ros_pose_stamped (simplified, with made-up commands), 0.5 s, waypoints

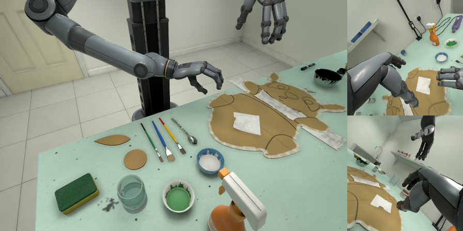R 525 3 153, 45 54 -71, 45 55 70, 45, tips 17 16 124, 26 77 125, 6 78 124, -15 78 121. L 553 96 330, 0 0 -100, -100 0 0, 96, tips 17 13 122, 29 -106 123, 6 -107 125, -18 -107 121. Camera 940 -338 508, -65 31 -69, 43 90 0
right_pose: {position: {x: 0.5251, y: 0.0026, z: 0.1532}, orientation: {x: 0.312, y: 0.870, z: 0.357, w: 0.133}}
right_gripper: {position: 0.0453}
right_thumb: {thumb_x: 0.0167, thumb_y: 0.0157, thumb_z: 0.1239}
right_index: {index_x: 0.0263, index_y: 0.0773, index_z: 0.1249}
right_middle: {middle_x: 0.0056, middle_y: 0.0777, middle_z: 0.1245}
right_ring: {ring_x: -0.0153, ring_y: 0.0779, ring_z: 0.1213}
left_pose: {position: {x: 0.5533, y: 0.0960, z: 0.3300}, orientation: {x: 0.707, y: -0.707, z: 0.000, w: 0.000}}
left_gripper: {position: 0.0960}
left_thumb: {thumb_x: 0.0168, thumb_y: 0.0126, thumb_z: 0.1220}
left_index: {index_x: 0.0291, index_y: -0.1060, index_z: 0.1235}
left_middle: {middle_x: 0.0056, middle_y: -0.1069, middle_z: 0.1246}
left_ring: {ring_x: -0.0180, ring_y: -0.1070, ring_z: 0.1210}

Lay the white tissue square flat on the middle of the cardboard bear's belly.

finished: true
